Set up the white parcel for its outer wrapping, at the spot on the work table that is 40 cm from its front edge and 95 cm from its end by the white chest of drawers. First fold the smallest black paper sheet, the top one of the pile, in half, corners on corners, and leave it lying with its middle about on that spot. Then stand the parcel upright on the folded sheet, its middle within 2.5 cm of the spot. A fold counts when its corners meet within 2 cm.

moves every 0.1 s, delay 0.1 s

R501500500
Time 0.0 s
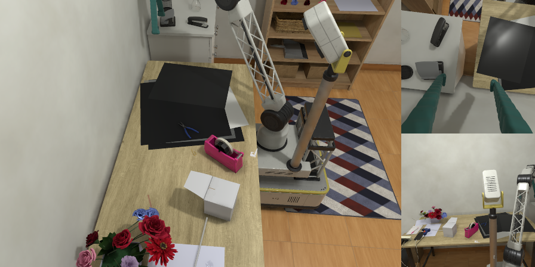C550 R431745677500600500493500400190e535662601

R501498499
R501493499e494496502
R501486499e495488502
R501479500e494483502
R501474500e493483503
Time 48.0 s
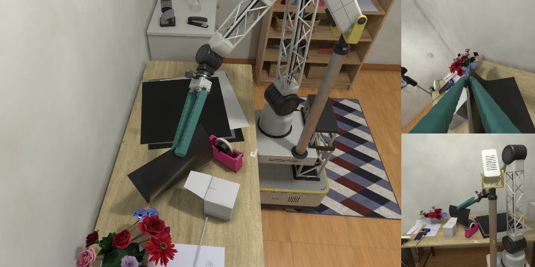C550 R474744427469551420441556558001e599604543

hold
hold
hold
hold
hold
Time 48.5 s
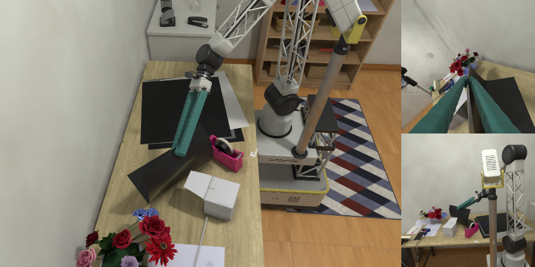C550 R474744427469551420441556558001e599604543

hold
hold
hold
hold
hold
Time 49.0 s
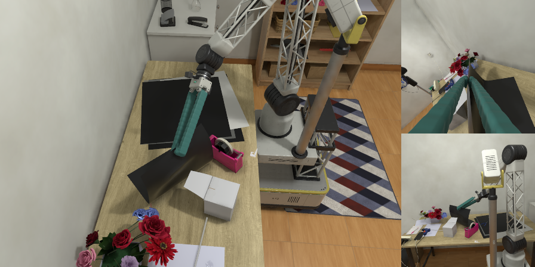C550 R474744427469551420441556558001e599604543

hold
hold
hold
hold
hold
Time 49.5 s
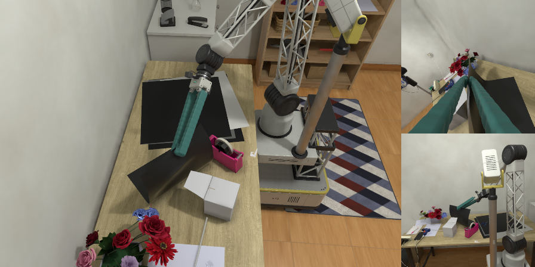C550 R474744427469551420441556558001e599604543

hold
hold
hold
hold
hold
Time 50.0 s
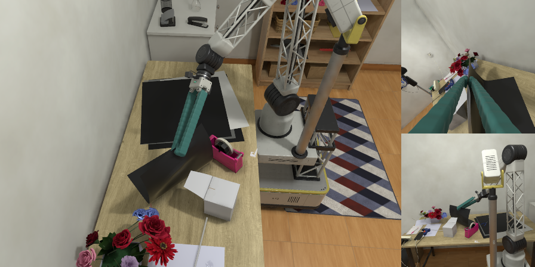C550 R474744427469551420441556558001e599604543

hold
hold
hold
hold
hold
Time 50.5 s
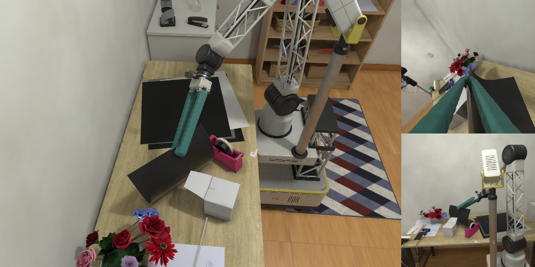C550 R474744427469551420441556558001e599604543

hold
hold
hold
hold
hold
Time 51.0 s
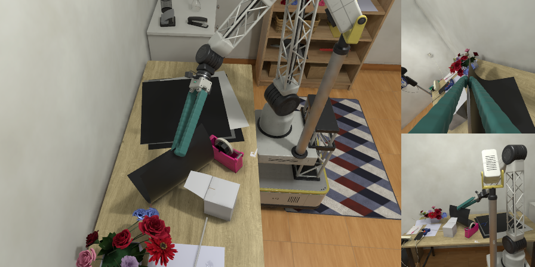C550 R474744427469551420441556558001e599604543

hold
hold
hold
hold
hold
hold
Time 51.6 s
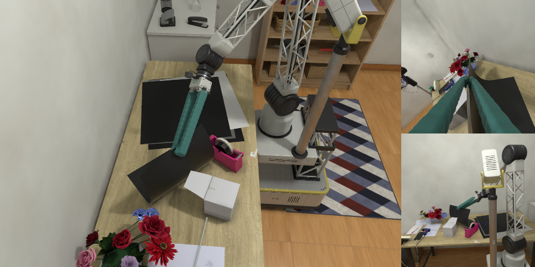C550 R474744427469551420441556558001e599604543

hold
hold
hold
hold
hold
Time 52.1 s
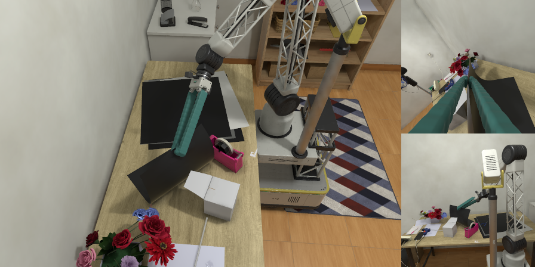C550 R474744427469551419441556558001e599604543

hold
hold
hold
hold
hold
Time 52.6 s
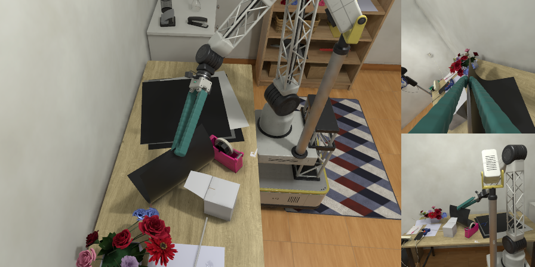C550 R474744427469551420441556558001e599604543

hold
hold
hold
hold
hold
R501504502500503501500
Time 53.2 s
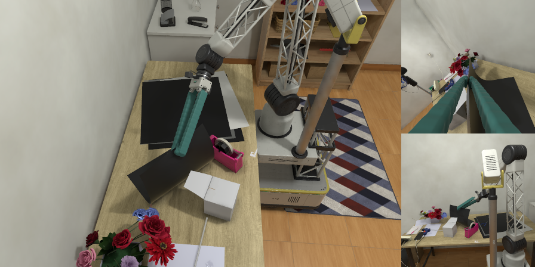C550 R474744427469551420441556558001e599604543

R501509504501506501500
R498517509501508501500
R494525514502509501500
R491530517501506500500
R489531518499503499500
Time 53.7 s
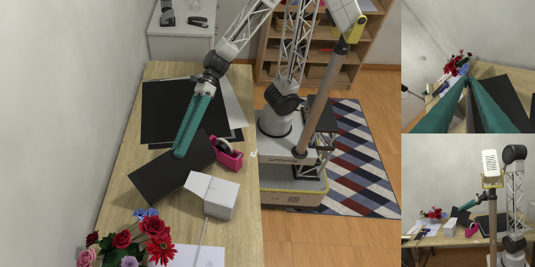C550 R472752431460551424447554565001e600604543

R487532517497501497500
R488530516495501496500
R491524513496501496500
R493517509497500497500
R497509504
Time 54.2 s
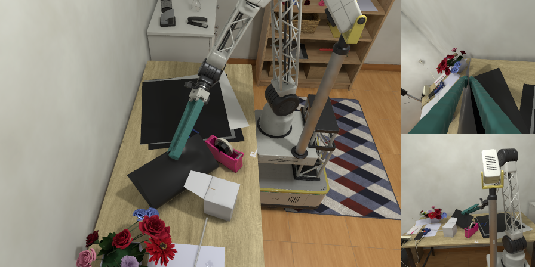C550 R466766440461548421451562561001e578607539

R499504502
hold
R501500500500501500500
hold
hold
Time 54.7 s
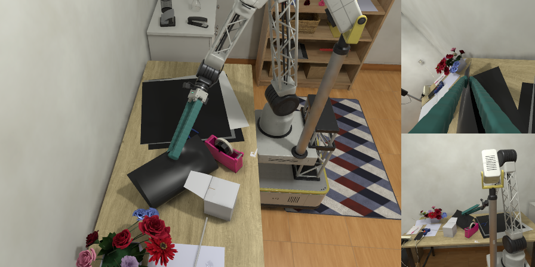C550 R465768440462548421452563561001e574608539

R501501500
hold
hold
hold
hold
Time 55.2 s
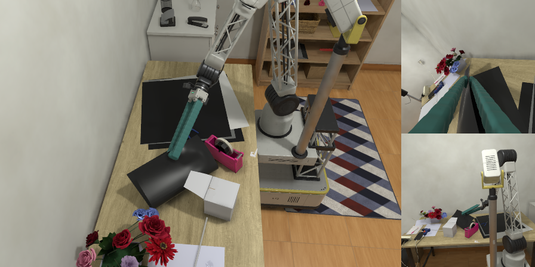C550 R465768440462548421452563561001e573608539

hold
hold
hold
hold
hold
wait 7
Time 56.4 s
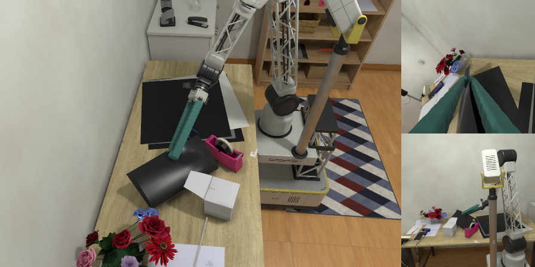C550 R465768440462548421452563561001e573608539

hold
hold
hold
hold
hold
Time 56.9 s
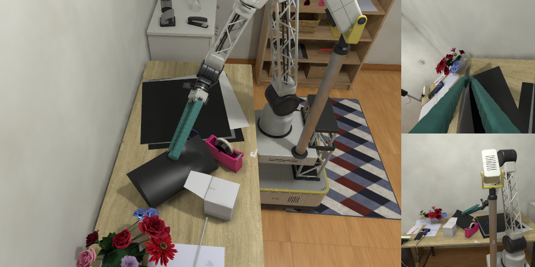C550 R465768440462548421452563561001e573608539

hold
hold
hold
hold
hold
